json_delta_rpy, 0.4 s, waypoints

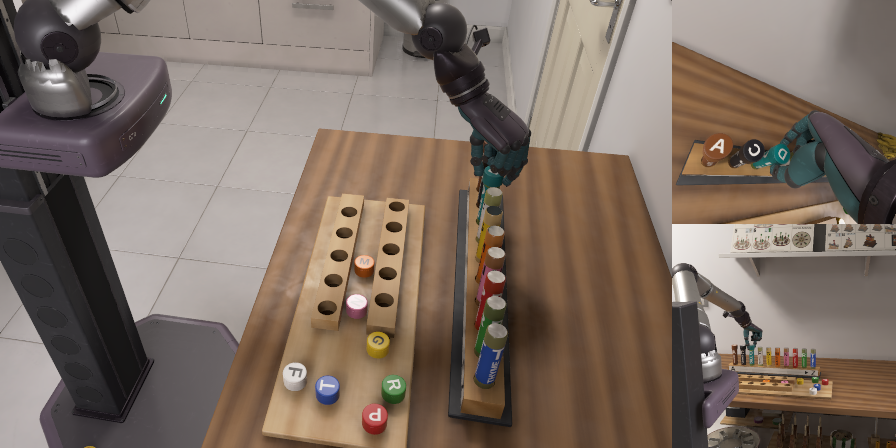R 722 27 142, 0 0 -100, 92 -39 0, 18, tips 15 22 125, 15 68 126, 6 44 69, -10 41 61, -21 40 55. Base. Camera 613 -753 685, -14 74 -65, 98 18 -1

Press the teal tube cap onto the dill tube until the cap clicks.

{"arm": {"position": {"x": 18.3, "y": -9.2, "z": 21.4}, "grip": 0.29, "thumb": {"thumb_x": -0.1, "thumb_y": -4.9, "thumb_z": -0.4}, "index": {"index_x": 0.3, "index_y": 9.1, "index_z": -0.5}, "middle": {"middle_x": 0.0, "middle_y": -0.5, "middle_z": 4.0}, "ring": {"ring_x": 0.0, "ring_y": -1.0, "ring_z": 3.0}, "little": {"little_x": -0.1, "little_y": 0.0, "little_z": 2.4}}, "base": {"forward": 0.1, "left": 0.0, "turn_left": 0.0}}
